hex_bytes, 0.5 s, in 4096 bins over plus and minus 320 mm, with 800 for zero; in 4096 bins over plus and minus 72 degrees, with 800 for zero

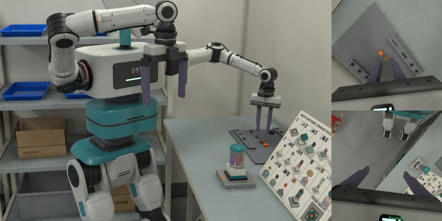R 1 348 1179, 0 100 0, 78 0 62, 128. L 458 656 1714, -1 100 -1, -92 -1 39, 34. Base. Camera 1514, 0 31 95, 100 -1 0

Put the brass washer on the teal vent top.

8008008008008008000007DF7FF8A5800800800BC2800800800
